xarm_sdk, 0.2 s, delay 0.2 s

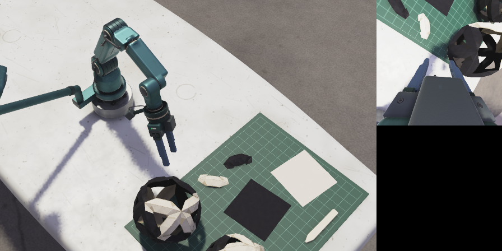R 374 -86 866, 37 -10 -92, 40 -88 26, 52. Camera 917 -587 2027, -40 43 -81, 73 68 0
arm.set_servo_cartesian([374.2, -86.1, 865.6, 164.5, -16.7, 29.0])
arm.set_gripper_position(554)

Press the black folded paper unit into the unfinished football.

arm.set_servo_cartesian([434.2, 25.8, 819.5, 180.7, -34.3, 47.5])
